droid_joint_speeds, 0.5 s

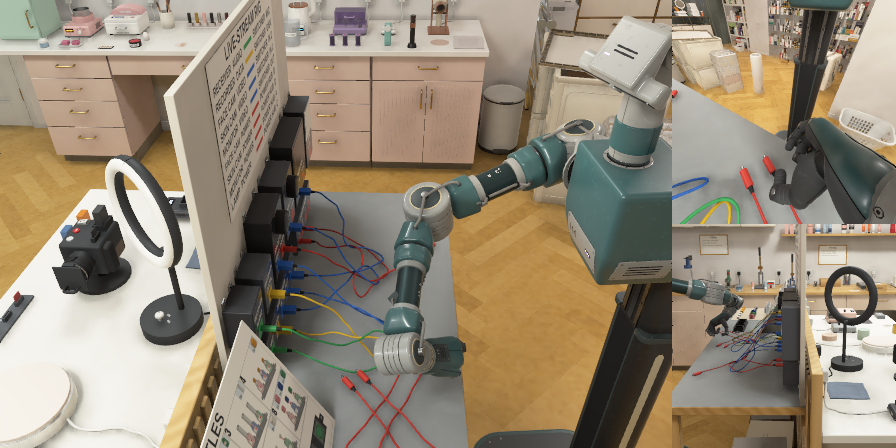R joints 75 -10 -103 64 -72 114 83, 382 76 41, 6 -54 -84, -99 -13 0, 18, tips 17 24 107, 17 70 107, 6 43 74, -10 40 66, -21 39 60. Torso joints 737. Base. Camera 577 899 972, 0 -81 -58, -100 3 -3

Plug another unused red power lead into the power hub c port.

[-0.17, 0.10, 0.00, -0.03, -0.20, -0.05, -0.09, 0.82, 0.000, 0.000, 0.000, 0.000, 0.000, 0.000, 0.000, 0.000, 0.000, 0.000, 0.000, 0.000, 0.000, 0.000, 0.000, -0.001, 0.000, 0.000, 0.000]
